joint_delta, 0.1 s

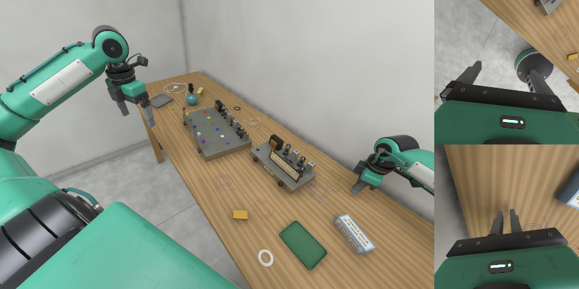R joints 77 31 -86 74 -100 85 -36, 698 -206 42, -1 0 -100, -98 19 1, 16. L joints 0 84 25 119 97 -114 29, 396 506 283, 0 0 -100, 0 -100 0, 110. Torso joints 610. Base. Camera 126 44 606, 62 38 -69, 52 -86 0

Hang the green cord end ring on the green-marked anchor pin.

R498502502503497496521497 B500500500
